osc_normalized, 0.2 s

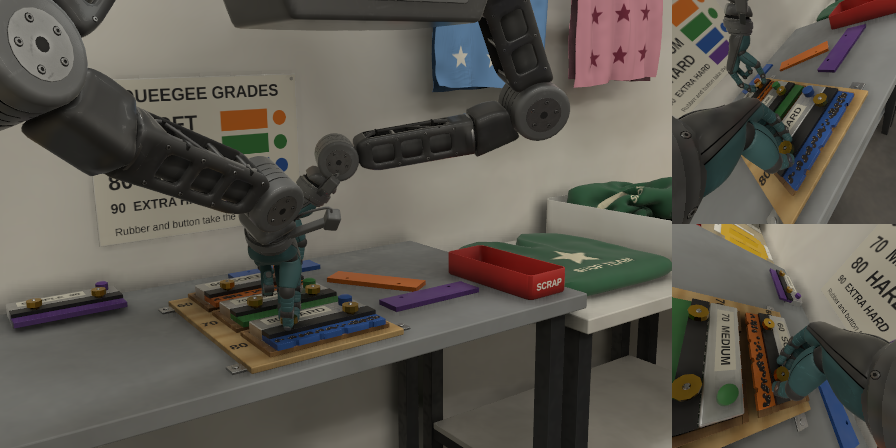R 281 -34 901, -1 0 -100, 65 76 0, 28, tips 15 25 124, 24 68 126, 6 68 125, -10 40 66. L 59 86 900, -1 -1 -100, -84 54 0, 17, tips 15 -31 124, 24 -63 125, 6 -63 125, -10 -42 56. Base. Camera -773 578 1236, 80 -56 -21, -58 -82 -3

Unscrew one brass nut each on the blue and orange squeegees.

[-0.001, -0.010, -0.004, -0.002, 0.009, -0.635, 0.60, 0.000, 0.000, 0.000, 0.000, -0.009, 0.000, -0.004, -0.007, 0.000, 0.000, 0.000, 0.000, 0.003, 0.004, -0.006, -0.001, 0.008, 0.628, 0.94, 0.000, 0.000, 0.000, 0.000, 0.000, 0.000, 0.000, 0.000, 0.000, 0.000, 0.000, 0.000, 0.000, 0.000, 0.000]
